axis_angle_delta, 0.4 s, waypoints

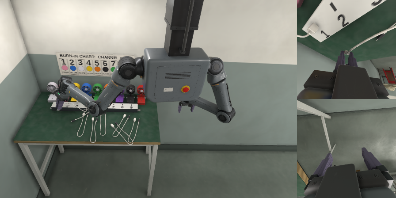R 219 -235 26, 0 0 -100, 0 -100 0, 94. L 263 727 92, -28 36 -89, -78 -63 -1, 15. Base. Camera -945 324 1133, 76 -16 -63, -15 -99 7

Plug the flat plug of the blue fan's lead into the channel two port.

right position: 0.0 0.0 0.0
left position: 0.9 -0.6 0.4; rotation: -0.16 -0.53 0.84 15.8; gripper: 0.0
base: 0.0 0.0 0.0
